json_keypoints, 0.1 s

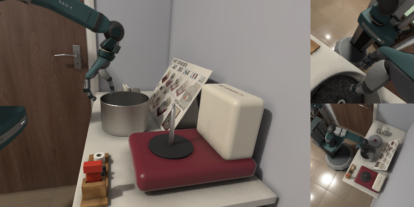R 465 91 932, 30 -8 -95, -95 -6 -29, 56, tips 15 11 125, 21 82 125, 4 83 125. Base. Camera 556 -629 1149, 15 93 -33, 99 -14 4
{"arm": {"points": [429.3, 99.9, 1046.2, 501.0, 92.9, 943.0, 428.5, 88.5, 920.9], "thumb": [15.1, 11.5, 124.6], "index": [21.1, 82.1, 125.4], "middle": [4.1, 82.5, 125.4]}, "base": [0.0, 0.0, 0.000]}

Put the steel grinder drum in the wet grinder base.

{"arm": {"points": [415.2, 116.3, 1026.9, 486.3, 113.1, 923.0, 413.6, 104.8, 901.5], "thumb": [15.2, 11.7, 124.5], "index": [21.1, 82.3, 125.4], "middle": [4.1, 82.6, 125.4]}, "base": [0.1, 0.0, 0.000]}
